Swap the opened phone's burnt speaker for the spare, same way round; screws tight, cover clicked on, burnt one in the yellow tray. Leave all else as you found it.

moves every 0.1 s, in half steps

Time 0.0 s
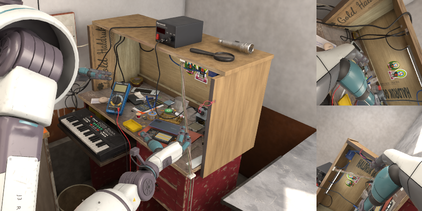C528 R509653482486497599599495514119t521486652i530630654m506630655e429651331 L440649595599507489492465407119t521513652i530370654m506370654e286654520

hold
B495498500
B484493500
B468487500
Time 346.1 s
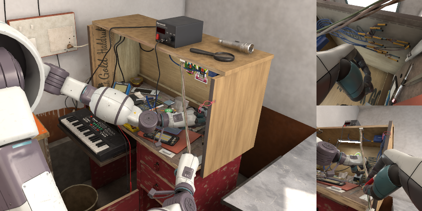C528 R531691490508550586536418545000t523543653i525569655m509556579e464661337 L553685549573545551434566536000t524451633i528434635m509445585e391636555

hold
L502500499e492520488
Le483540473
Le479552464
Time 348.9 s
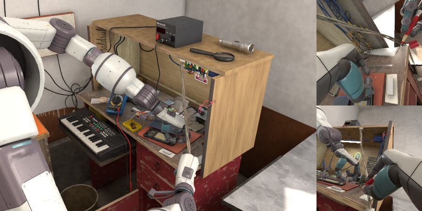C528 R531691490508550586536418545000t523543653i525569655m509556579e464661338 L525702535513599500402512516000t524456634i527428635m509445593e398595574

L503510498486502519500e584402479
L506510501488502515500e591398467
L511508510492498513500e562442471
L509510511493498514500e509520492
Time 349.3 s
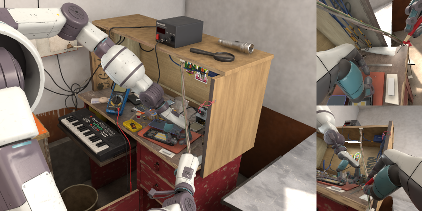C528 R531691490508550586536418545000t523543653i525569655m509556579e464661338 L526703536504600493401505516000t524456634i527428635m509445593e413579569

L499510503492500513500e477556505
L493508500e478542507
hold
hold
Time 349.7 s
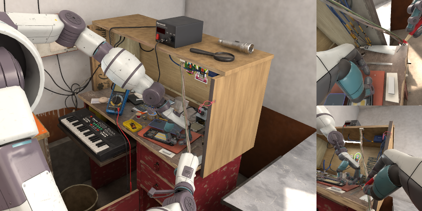C528 R531691490508550586536418545000t523543653i525569655m509556579e464661337 L525704536499599490401500516000t524456634i527428635m509445593e410586570

hold
hold
L500500493500506500500
L500500486500510500500
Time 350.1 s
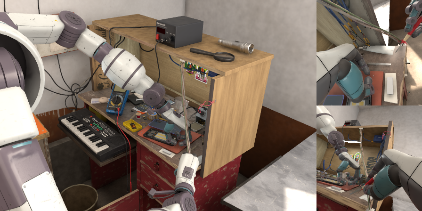C528 R531691490508550586536418545000t523543653i525569655m509556579e464661337 L525705535498599490402500518000t524456634i527428635m509445593e410586570

L502502482498512501500
L504500483500512500500
L501504487
L501506494
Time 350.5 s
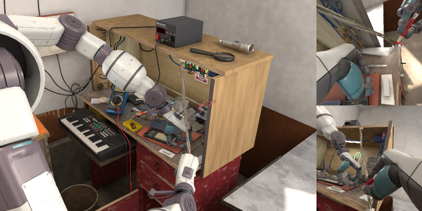C528 R531691490508550586536418545000t523543653i525569655m509556579e464661337 L526705532497599490403500525000t524456634i527428635m509445593e409590569

L500504500
hold
hold
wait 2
L500502500
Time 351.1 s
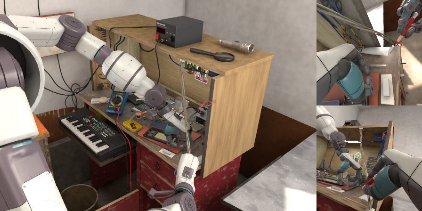C528 R531691490508550586536418545000t523543653i525569655m509556579e464661337 L526706532497599490403500525000t524456634i527428635m509445593e409590569

L500506500
L500508500
Rt500509498 L500506500
L503504501
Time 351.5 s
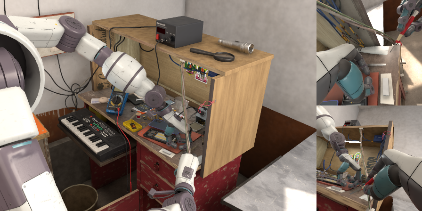C528 R531691490508550586536418545000t523543653i525569655m509556579e464661337 L526707532497599490403500525000t524456634i527428635m509445593e410591569

L502504499
L500504500
hold
L500504500
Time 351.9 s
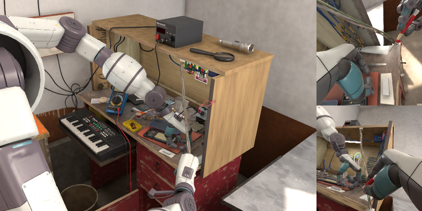C528 R531691490508550586536418545000t522543653i525569655m509556579e464661337 L526707532497599490403500525000t524456634i527428635m509445593e410592569

hold
L499504498
L500500500
hold
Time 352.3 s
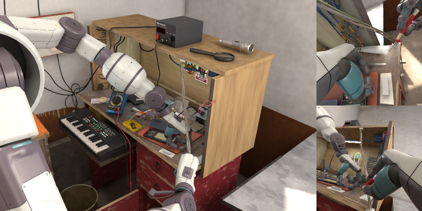C528 R531691490508550586536418545000t522543653i525569655m509556579e464661337 L526708532497599490403500525000t524455633i527428635m509445593e410592568

hold
hold
Lt501499500
hold
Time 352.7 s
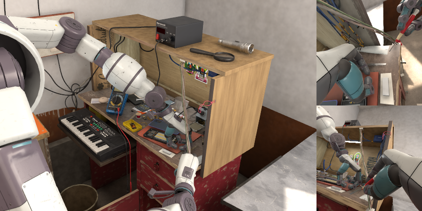C528 R531691490508550586536418545000t522543653i525569655m509556579e464661337 L526708532497599490403500525000t524455633i527428635m509445593e410592568

hold
hold
hold
Lt499498500i500502500
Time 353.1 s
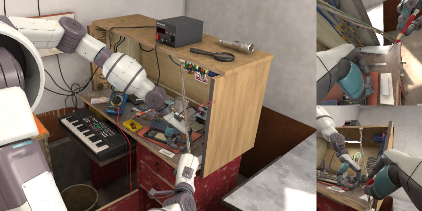C528 R531691490508550586536418545000t522543653i525569655m509556579e464661337 L526708532497599490403500525000t525455633i527428635m509445593e410592568

Lt500495500i501505500
hold
Lt500496500i501505500
Lt500499499i500502499m500500499
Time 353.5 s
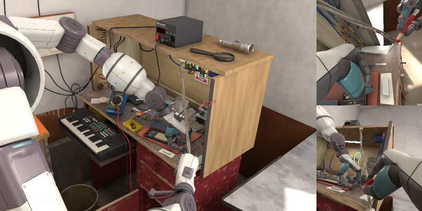C528 R531691490508550586536418545000t522543653i525569655m509556579e464661337 L526708532497599490403500525000t524451634i528433636m509445593e410592568

Lt500498498i500502498m500501496
Lt500497498i500503498
Rt502509497 Lm500500496
Lm500500496
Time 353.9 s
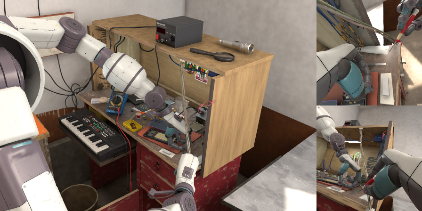C528 R531691490508550586536418545000t522543653i525569655m509556579e464661337 L526708532497599490403500525000t524450633i528434635m509446588e410592568

Li500502499m500500496
Lt500498499m500500497
hold
L500498500
L500496500
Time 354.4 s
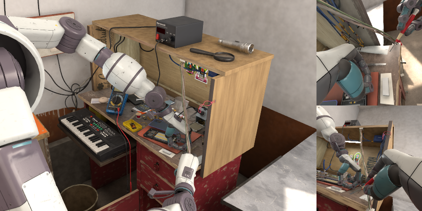C528 R531691490508550586536418545000t522543653i525569655m509556579e464661337 L526708532497599490403500525000t524450633i528434635m509446585e410592569

L500494500
L500494500m500500501
L500494500500492500500
L497496499500484500500
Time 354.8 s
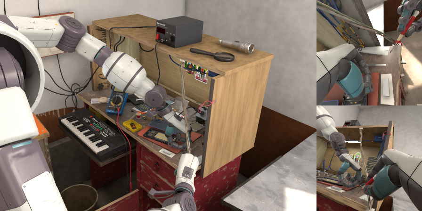C528 R531691490508550586536418545000t522543653i525569655m509556579e464661337 L526707532498599490403500523000t524450633i528434635m509446585e410590569

L497496499500476500500e510470501
L495500496498474501500
L496500498498470501500
L497502499500464500500
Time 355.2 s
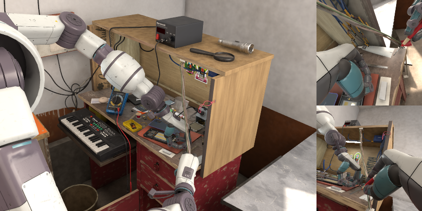C528 R531691490508550586536418545000t522543653i525569655m509556579e464661337 L525706531499599489400499505000t524450633i528434635m509446586e409588570

L498500501500460500500
L500500500500460500500
L500498500502462499500
L499500498502462499500
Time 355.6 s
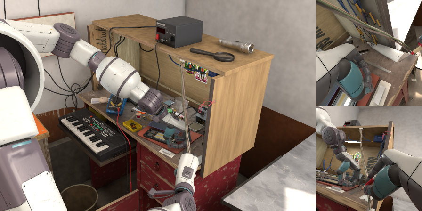C528 R531691490508550586536418545000t522543653i525569655m509556579e464661337 L525706532502599489403499477000t524450633i528434635m509446586e403600570

L496500498502460499500m500500499e490538492
L496502498501460502500t500497499
L498502497501460502500m500499498
L498502497501460502500
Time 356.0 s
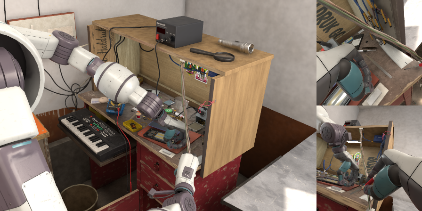C528 R531691490508550586536418545000t522543653i525569655m509556579e464661337 L525706531504599490411499454000t524450633i528434635m509446585e401607568

L498500497502460499500
L498502497502462499500e514522481
L497502495501462502500
L499502496501462502500
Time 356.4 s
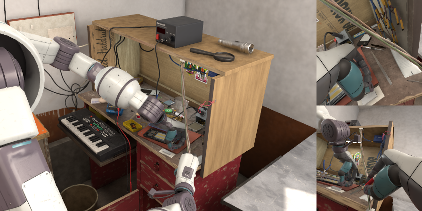C528 R531691490508550586536418545000t522543653i525569655m509556579e464661337 L525706531508599492430500429000t524450633i528433635m509445583e403612565

L498502494501460502500
L498504494501460502500
L498502497501462502500e529516474
L498502497501462502500
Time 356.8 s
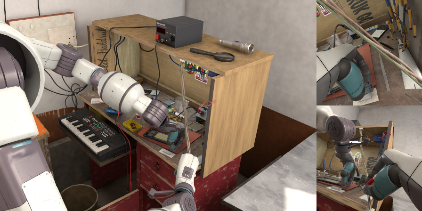C528 R531691490508550586536418545000t522543653i525569655m509556579e464661337 L524706531510599494452500412000t524450633i528433635m509445583e407616560

L498502497501462502500
L498502494499460503500
L498504494499464503500e530514469
L499502496501468502500
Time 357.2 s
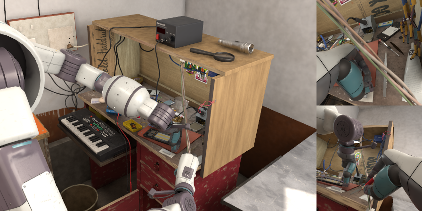C528 R531691490508550586536418545000t522543653i525569655m509556579e464661337 L524706530511599497477499403000t524450633i528433635m509445583e412620554

L498504497501478502500t500498499
L498508497
L499506498
L500504500501500502500
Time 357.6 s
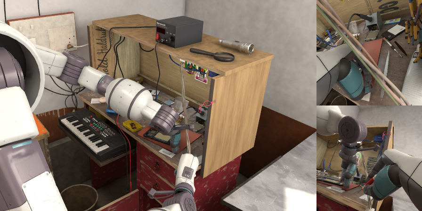C528 R531691490508550586536418545000t522543653i525569655m509556579e464661337 L524707530511599498487500401000t524450633i528433635m509445583e414622551

hold
hold
hold
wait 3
L500502500
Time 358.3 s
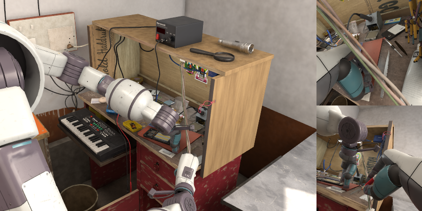C528 R531691490508550586536418545000t522543653i525569655m509556579e464661337 L524707530510599499487500401000t524450633i528433635m509445583e414622551

hold
hold
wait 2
Lt500499500i500501500
Lt500499500i500501500
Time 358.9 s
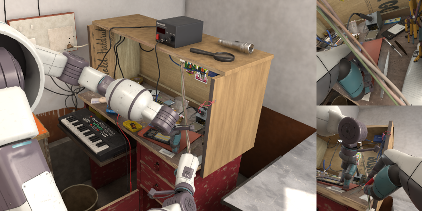C528 R531691490508550586536418545000t522543653i525569655m509556579e464661337 L524707530510599499487500401000t524450633i528433635m509445583e414622551

Lt500501500i500499500
hold
Lt500504500i499496500m500500503
Lt500505500i499495500m500502505
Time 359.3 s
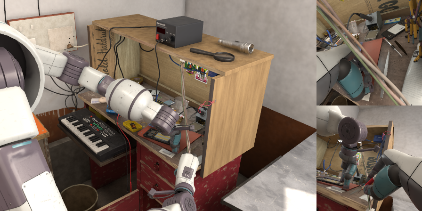C528 R531691490508550586536418545000t522543653i525569655m509556579e464661337 L524707530510599499487500401000t524451633i527432635m509445584e414622551

Lm500502505
Lm500501504
Rt503509498 Lm500500503
Lm500500503
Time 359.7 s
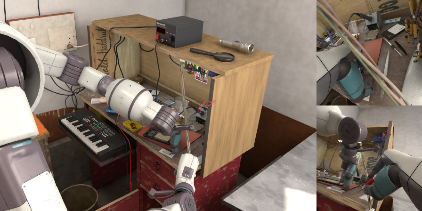C528 R531691490508550586536418545000t522543653i525569655m509556579e464661337 L524707530510599499487500401000t524455633i527427636m509447590e414622551

Lm500499502
Lm500499502
hold
hold
L500498500
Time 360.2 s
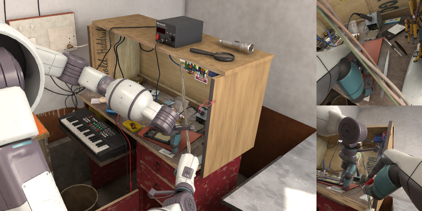C528 R531691490508550586536418545000t523542653i525569655m509556579e464661337 L524707530510599499487500401000t524456633i527427636m509446593e414622551

L500496500
L500492500
L500490500
L498492501500506500500
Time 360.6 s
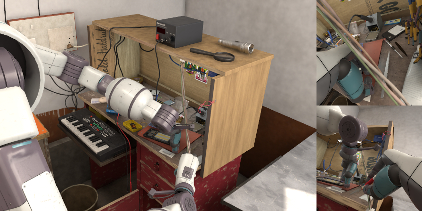C528 R531691490508550586536418545000t523542653i525569655m509556579e464661337 L524706530510599499487500401000t524456633i527427636m509446593e414621551

L497494502500514500500
L495496503500524500500
L492496503500534500500e474478534
L491498504500538500500e468476540
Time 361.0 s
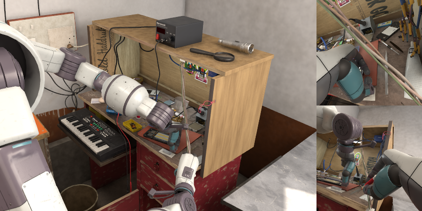C528 R531691490508550586536418545000t523542653i525569655m509556579e464661337 L523705530509600497472500404000t524456633i527427636m509446593e411619556

L492496505499540498500e465476537
L492498505497540499500e464480536
Rt501509498 L493496507497538499500e466478532
L493500504497524499500
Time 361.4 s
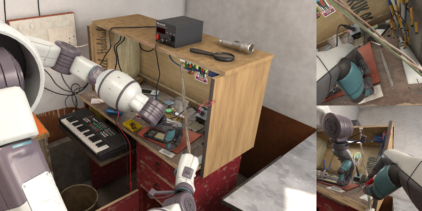C528 R531691490508550586536418545000t523542653i525569655m509556579e464661337 L521705532508600494444500417000t524456633i527427636m509446593e404614563

hold
L501500497
L501502497500500500500
L502500499500504500500
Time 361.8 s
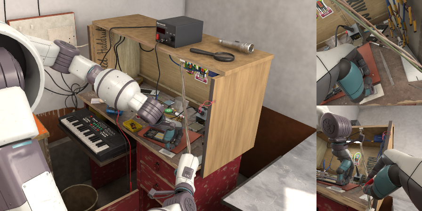C528 R531691490508550586536418545000t523542653i525569655m509556579e464661337 L521705531508599494443500418000t524456633i527427636m509446593e403614564

L501494502504520502500
L501488502505540504500
L501484502508552505500e489458526
L500484500506554506500e491454527
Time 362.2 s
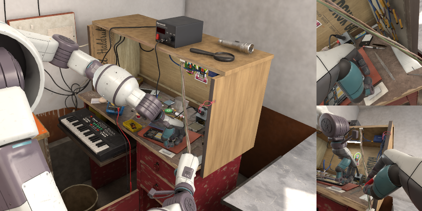C528 R531691490508550586536418545000t523542653i525569655m509556579e464661337 L521703532505600496426501433000t524456633i527427636m509446593e401609567

L502486499506554506500e494454523
L502486503507552503500e493456522
L501480516514544496500
L500476529521536489500
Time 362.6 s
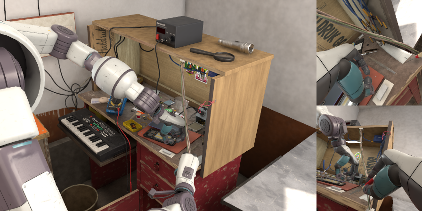C528 R531691490508550586536418545000t523542653i525569655m509556579e464661337 L522700533503600502407503463000t524456633i527427636m509446593e400600571

L502474544529528479500
L506470553535522470500
L508474542536520464500e450530511
L511474528536518464500e457538504
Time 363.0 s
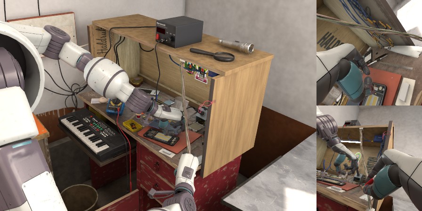C528 R531691490507550586536418545000t523542653i525569655m509556579e464661337 L524693544526593525406530486000t524456633i527427636m509446593e391602575

L517476515536518464500e465546497
L520478506539518465500e469552489
L524480504539518465500e474554486
L528478506538518463500e479552483
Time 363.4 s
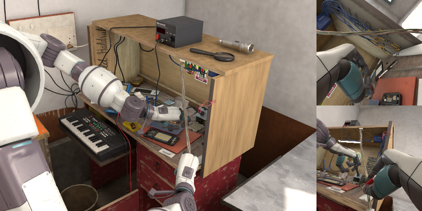C528 R531691490508550586536418545000t523542653i525569655m509556579e464661337 L530687546551575543415552509000t524456633i527427636m509446593e385611573

L539480513533518467500
L557476518531516470500
Rt500509497 L569482517527514475500e532528472
L571496511522512479500e545528466
